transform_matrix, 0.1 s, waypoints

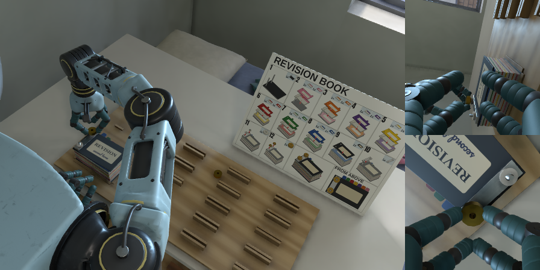R 430 156 88, 0 0 -100, -65 76 0, 16, tips 18 -16 130, 19 17 131, -19 6 127, -19 -5 127. L 266 45 105, 99 -7 -10, -11 -17 -98, 17, tips 19 17 131, 19 -16 131, -19 -16 131, -19 16 131. Base. Camera -67 -373 897, 60 24 -77, 47 -88 9
right matrix: -0.759 -0.651 -0.002 0.430 -0.651 0.759 -0.001 0.156 0.002 0.000 -1.000 0.088; gripper: 0.016; thumb: 0.018 -0.016 0.130; index: 0.019 0.017 0.131; middle: -0.019 0.006 0.127; ring: -0.019 -0.005 0.127
left matrix: -0.047 -0.108 0.993 0.266 -0.983 -0.173 -0.065 0.045 0.179 -0.979 -0.098 0.105; gripper: 0.017; thumb: 0.019 0.017 0.131; index: 0.019 -0.016 0.131; middle: -0.019 -0.016 0.131; ring: -0.019 0.016 0.131
base: 0.000 0.000 0.000

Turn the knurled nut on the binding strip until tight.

right matrix: -0.965 0.263 -0.003 0.434 0.263 0.965 0.001 0.139 0.003 0.000 -1.000 0.088; gripper: 0.001; thumb: 0.018 -0.003 0.125; index: 0.019 -0.004 0.122; middle: -0.019 -0.004 0.122; ring: -0.019 0.005 0.123
left matrix: -0.048 -0.100 0.994 0.266 -0.985 -0.162 -0.064 0.044 0.168 -0.982 -0.090 0.105; thumb: 0.019 0.017 0.130; ring: -0.019 0.017 0.130
